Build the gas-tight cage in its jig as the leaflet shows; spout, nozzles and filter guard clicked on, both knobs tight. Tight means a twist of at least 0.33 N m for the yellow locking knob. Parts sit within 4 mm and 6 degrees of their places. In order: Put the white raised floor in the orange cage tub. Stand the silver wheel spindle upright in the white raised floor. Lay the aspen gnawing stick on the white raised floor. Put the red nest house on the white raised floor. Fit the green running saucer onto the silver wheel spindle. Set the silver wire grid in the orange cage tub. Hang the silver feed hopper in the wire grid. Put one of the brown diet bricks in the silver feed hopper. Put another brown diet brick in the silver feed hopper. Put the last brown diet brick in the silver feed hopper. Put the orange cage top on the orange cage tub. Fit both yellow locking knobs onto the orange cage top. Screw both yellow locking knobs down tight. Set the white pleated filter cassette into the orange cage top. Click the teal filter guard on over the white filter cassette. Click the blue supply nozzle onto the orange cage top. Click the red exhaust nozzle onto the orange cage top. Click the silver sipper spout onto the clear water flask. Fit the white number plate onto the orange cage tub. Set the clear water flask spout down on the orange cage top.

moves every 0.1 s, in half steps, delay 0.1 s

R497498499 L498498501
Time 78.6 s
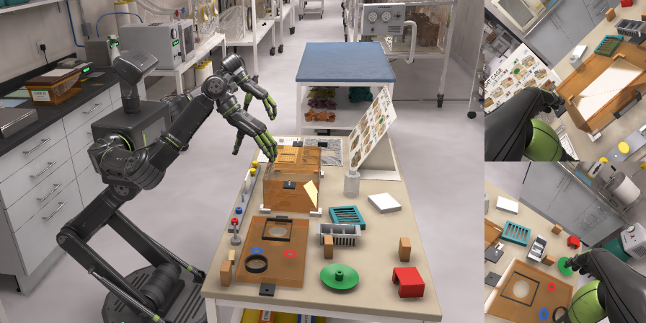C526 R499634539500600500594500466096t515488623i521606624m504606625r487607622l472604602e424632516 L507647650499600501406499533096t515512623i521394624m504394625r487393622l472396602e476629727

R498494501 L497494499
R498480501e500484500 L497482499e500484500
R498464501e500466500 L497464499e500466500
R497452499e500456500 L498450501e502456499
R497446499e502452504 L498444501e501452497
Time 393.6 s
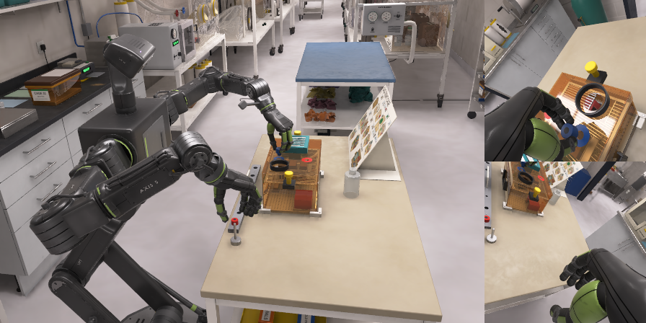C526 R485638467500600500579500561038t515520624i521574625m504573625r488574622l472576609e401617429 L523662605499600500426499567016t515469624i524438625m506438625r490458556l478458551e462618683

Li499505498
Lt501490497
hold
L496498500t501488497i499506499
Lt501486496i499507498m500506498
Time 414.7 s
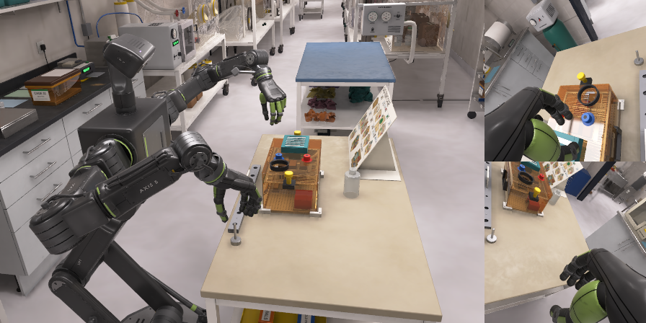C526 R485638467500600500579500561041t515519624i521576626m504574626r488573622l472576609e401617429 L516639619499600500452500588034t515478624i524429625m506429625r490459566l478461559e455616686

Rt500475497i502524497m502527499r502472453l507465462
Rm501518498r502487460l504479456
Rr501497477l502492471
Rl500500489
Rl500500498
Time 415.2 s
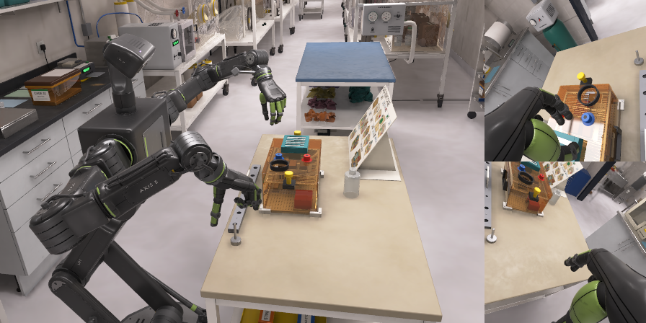C526 R485638467500600500579500561096t515489623i524606624m506605626r490540569l479539564e401617429 L516639619499600500452500588034t515478624i524429625m506429625r490459566l478461559e455616686

Rr500500498l500500498
hold
Rl500500498
hold
R498496505500496500500t500518502i500488501m500489500l500501499
R497490517500488500500
R495494537500472500500t500516501i500487500m500489500
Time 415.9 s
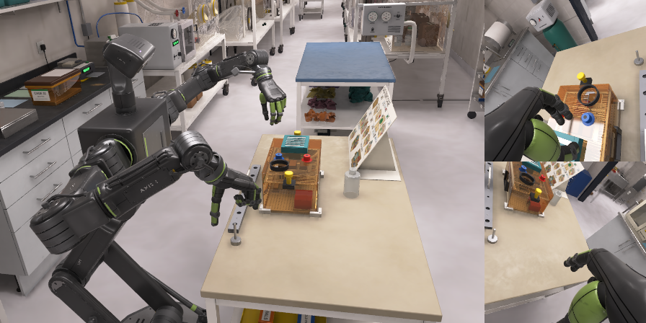C526 R485638467500600500578500563089t515496624i524599626m506600626r490540566l479539560e402617429 L516639618499600500452500588034t515478624i524429625m506429625r490459566l478461559e455616686

R495510563500452500500t500511500i500489500m500488500
R495526581500438500500t500506500i500488500m500488500
R495536588500432500500t500507500i500489500m500488500
R493544588502430499500i500496500m500495500
R492548589503430501500t500499500e574498519
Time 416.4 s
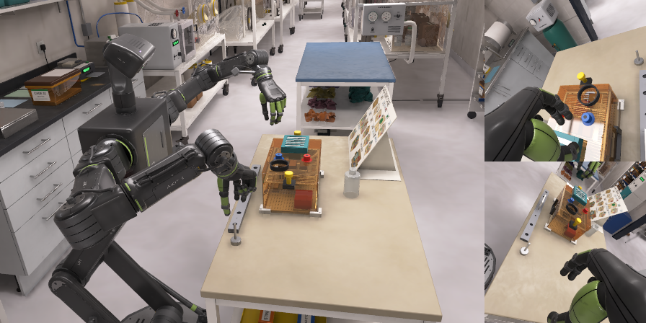C526 R484645489500600500531500595054t515513625i524581625m506582626r490540566l479539560e417616431 L517639619499600500452500588034t515478624i524429625m506429625r490459566l478461559e455616686

R492552589500432500500t501510499i500495500m500495499r500501499l500500499
R494554590500432500500t500501500i500498500m500497500r500501500
R492556589502432499500t501512499i500494500m500494499r500500499
R493558588502432499500t500497500i500501500m501501500r500500501
R493564588502430499500e598522563
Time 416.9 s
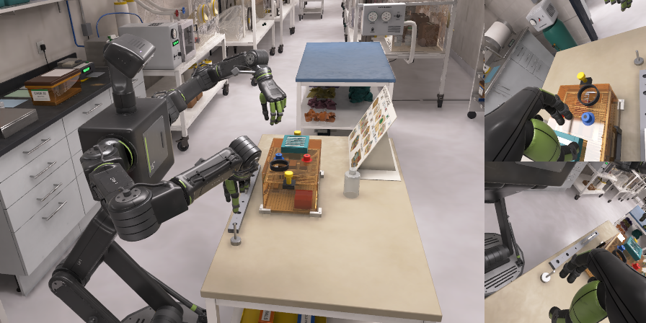C526 R483658511500600500473500596043t515519624i524577625m506577625r490540565l478539559e435618438 L517639619499600500452500588034t515478624i524429625m506429625r490459566l478461559e455616686

R493568588500430500500 L497498499
R494572584500434500500
R493574578502440499500
R493566558502454499500
R495550533500474500500e529522542
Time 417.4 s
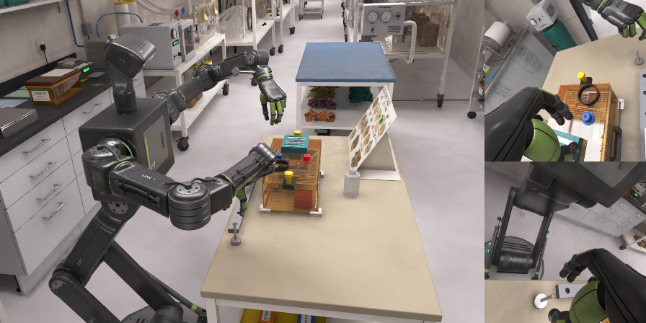C526 R482678533499600500423499564049t515515624i524579625m507580625r490540566l478539559e460627457 L517639619499600500452500588034t515478624i524429625m506429625r490459566l478461559e455616686

R497530512500488500500
R498512501
hold
R497498499
hold
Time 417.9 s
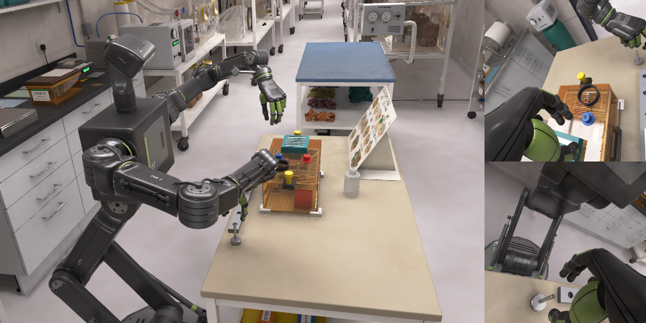C526 R482684536499600500418499557049t515515624i524579625m507580625r490540566l478539559e464630463 L517639619499600500453500588034t515478624i524429625m506429625r490459566l478461559e455616686

R497506499501500497500
R498520496
R498534496
R498546496500502500500
R499552498
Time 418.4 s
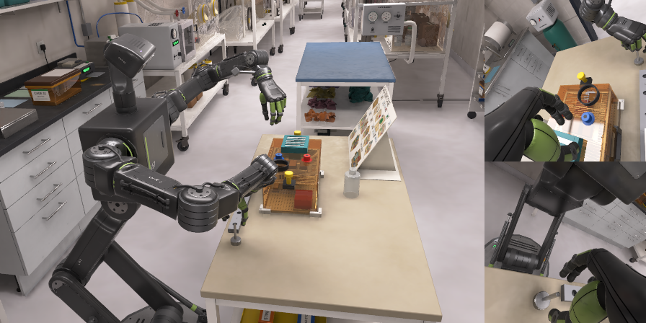C526 R482691536500600500418500557049t515515624i524579625m507580625r490540566l478539559e464634463 L517639619499600500452500588034t515478624i524429625m506429625r490459566l478461559e455616686

R499554498e501522506
R497552499
R497548499
R497540499
R497528499
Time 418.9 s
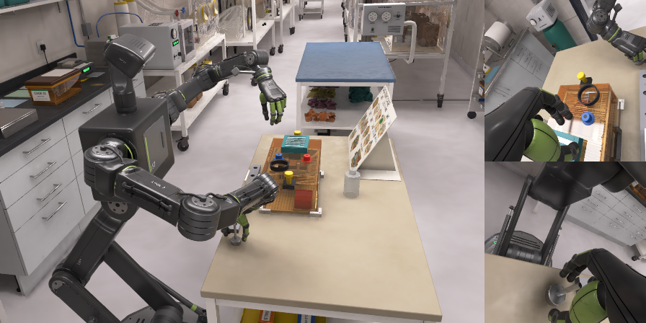C526 R482704536500600500418500558049t515515624i524579625m507580625r490540566l478539559e464640465 L517639619499600500452500588034t515478624i524429625m506429625r490459566l478461559e455616686

R497516499
R497506499
hold
Rt500506500i500494500m500494500
Rt500512500i500488500m500488500
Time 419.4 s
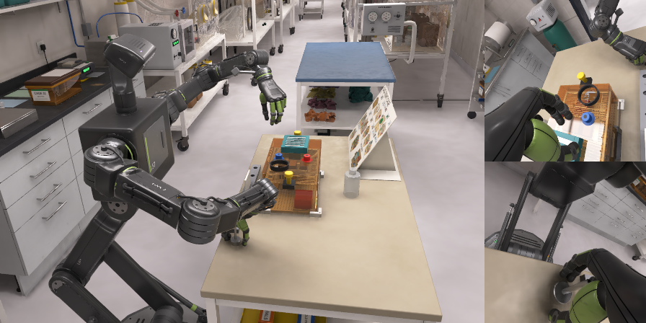C526 R482707536500600500418500558048t515515624i524578625m507579625r490540566l478539559e464642465 L517639619499600500452500588034t515478624i524429625m506429625r490459566l478461559e455616686

Rt500512500i500488500
Rt500504500i500498500m499499500
Rt501515496i499493498m499494498r500500498l501500499
Rt503529490i498486496m499488495r500500497l501500497
Rt504536485i498481494m499482493
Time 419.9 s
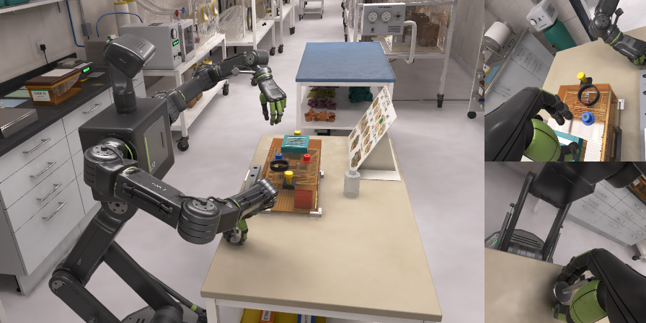C526 R482707536500600500418500558027t515527624i524569625m506569625r490540565l479539559e464642465 L517639619499600500452500588034t515478624i524429625m506429625r490459566l478461559e455616686

Rt504533486i498480493r500500497
Rt503534486i497479493m500483493r500500497l500500498
Rt503532487m501483494l500500498
Rt503530488i497482494m501485494r500500497l501501498
Rt502526491i498485496m500488496r500500497l501501498
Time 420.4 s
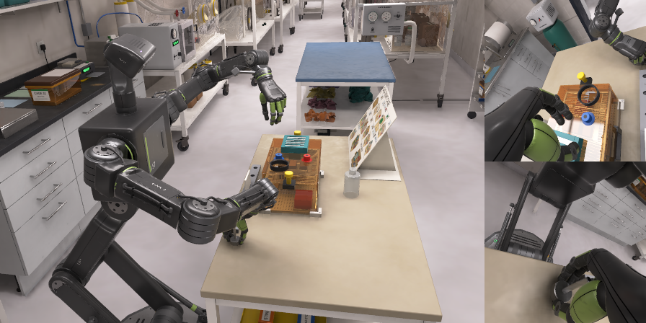C526 R482707536500600500418500558025t516528624i524568625m506568624r491540561l479539555e464642465 L517639619499600500452500588034t515478624i524429625m506429625r490459566l478461559e455616686

Rt501522493i499488497m500490497l500501498
Rt501518495i499489498m500492498r499501497l500500498
Rt500515496i499491498m500493498l500500498
R497496499t500512497i498492498m500494498l500501498
R497482499t500511497i498493498m500495498r500501499
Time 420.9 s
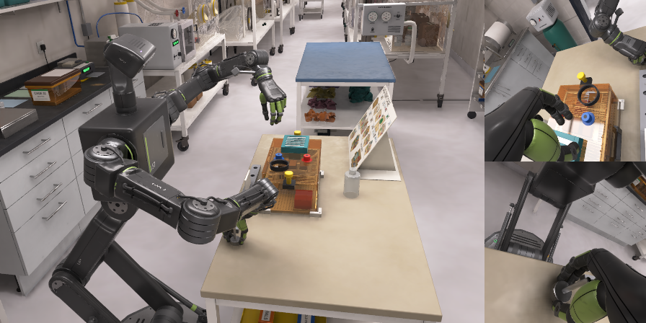C526 R482707536500600500418500558026t515527624i525568625m506568625r490541557l479540552e464642465 L517639619499600500452500588034t515478624i524429625m506429625r490459566l478461559e455616686

R500464496502502499500t501512497i498492498
R505450478502512499500t501516496i498491498m500493498r500502499l500501500
R514444457500526500500t502519494i498489497m500491497e476464456
R527444427500546500500t502521494i498488497
R534448404500560500500
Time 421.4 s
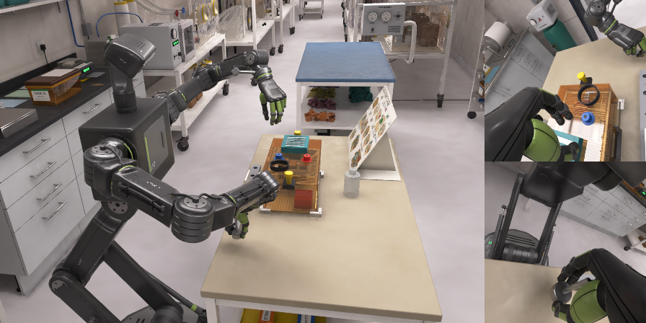C526 R486695527501600500431500572026t515527624i524568625m506568625r490543556l478542551e458635456 L517639619499600500452500588034t515478624i524429625m506429625r490459566l478461559e455616686

R539452391500568500500
R542454387500572500500e424474433
R542458387500572500500t502519494e424472442
R542462387500572500500e429478453
R542466387500572500500e435484463
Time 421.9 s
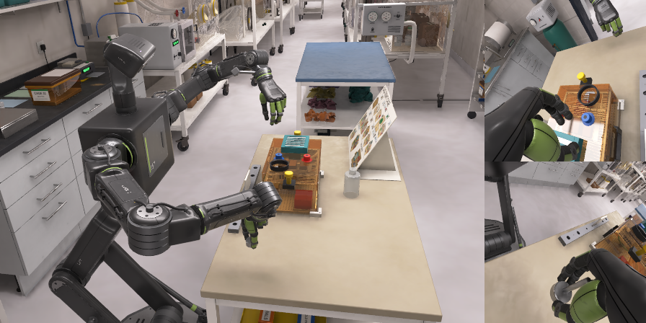C526 R496684500501600500484500599026t515527624i524568625m506568625r490543556l478542551e441630441 L516639619499600500452500588034t515478624i524429625m506429625r490459566l478461559e455616687

R543466385500572500500e440484470
R543468385500574500500t501518495i499489497m500492497e447482475
R542470387500574500500
R542468387499572498500
R544470386499572498500
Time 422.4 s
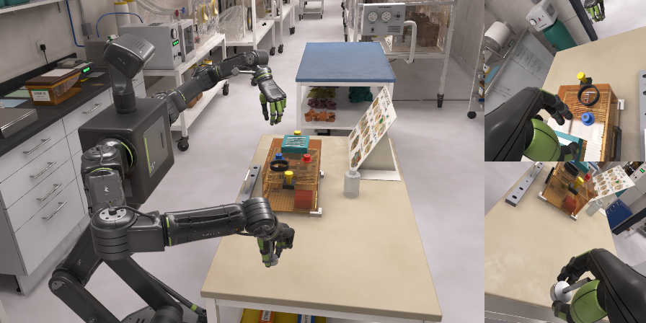C526 R507676469500600501550499586026t515527624i524568625m506568625r490543556l478542551e426625433 L516639619499600500452500588034t515478624i524429625m506429625r490459566l478461559e455617686

R544474386500572500500
R544476388500574500500
R544478388498574501500e503480503
R543480389498572501500
R542486394498568501500
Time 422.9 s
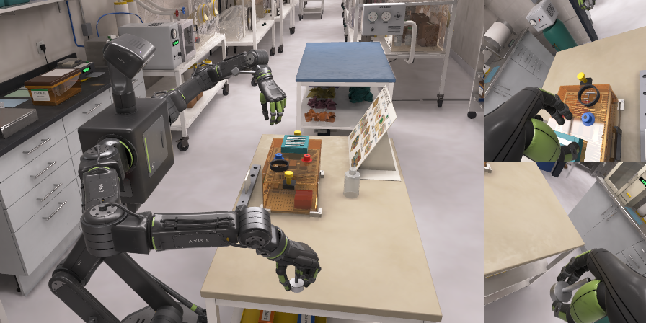C526 R519669438500600502594499535026t515527624i524568625m506568625r490543556l478542551e422622432 L517639618499600500452500588034t515478624i524429625m506429625r490459566l478461559e455616686

R537494402497564499500
R528504431497548499500
R517510460497528499500
R506510484498512501500
R501502497
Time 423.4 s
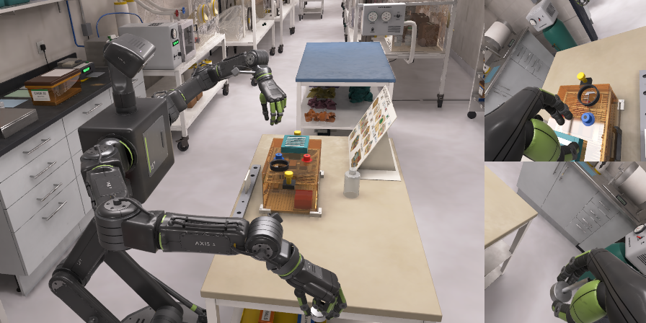C526 R527670418501600502600499491026t515527624i524568625m506568625r490543556l478542551e428621434 L517639618499600500452500588034t515478624i524429625m506429625r490459566l478461559e455616686

hold
hold
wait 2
Rt502517495
hold
R499496503
